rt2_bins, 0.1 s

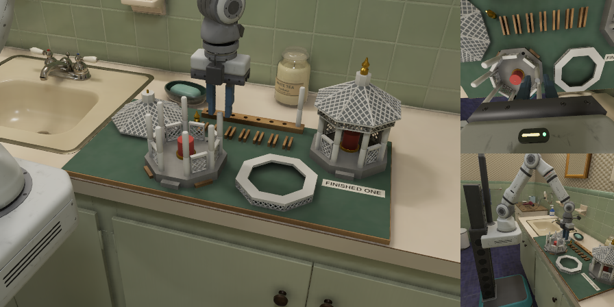R 456 -264 948, 0 0 -100, 5 -100 0, 25. Base. Camera -342 -560 1413, 78 27 -56, 34 -94 2

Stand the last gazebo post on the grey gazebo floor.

0 133 124 135 128 128 128 196 128 128 128
